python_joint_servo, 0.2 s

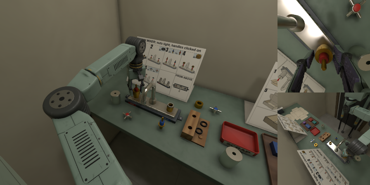R joints -76 99 82 80 83 99 126, 700 344 76, 0 0 -100, -76 65 0, 48. Torso joints 582. Base. Head 31 40. Camera 229 44 522, 66 40 -64, 52 -86 0
arm.servo_j([-1.335, 1.723, 1.435, 1.392, 1.444, 1.728, 2.201])
arm.gripper.move(0.048)
torso.move(0.582)
base.move(0.000, 0.000, 0.000)
head.move(0.544, 0.691)

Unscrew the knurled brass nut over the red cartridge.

arm.servo_j([-1.333, 1.713, 1.424, 1.392, 1.455, 1.738, 2.584])
